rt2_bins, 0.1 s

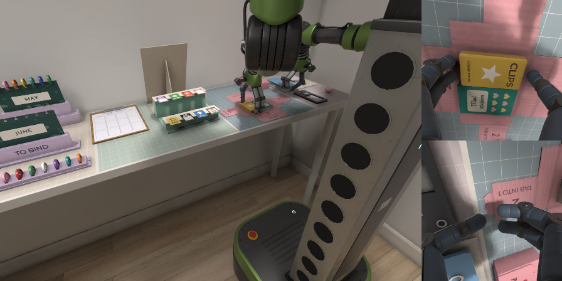R 373 -198 837, 2 29 -96, 4 96 29, 13, tips 0 -15 130, 12 15 131, -12 15 131. L 366 33 822, 0 0 -100, 100 -5 0, 95, tips 0 57 145, 12 -55 147, -12 -55 147. Base. Camera -304 576 1199, 74 -39 -55, -48 -88 -3

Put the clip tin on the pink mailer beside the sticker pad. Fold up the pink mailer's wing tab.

0 128 128 128 128 128 128 229 128 128 128 128 128 128 128 128 128 128 128 130 128 128 128 55 128 128 128 128 127 128 128 127 128 128 128 128
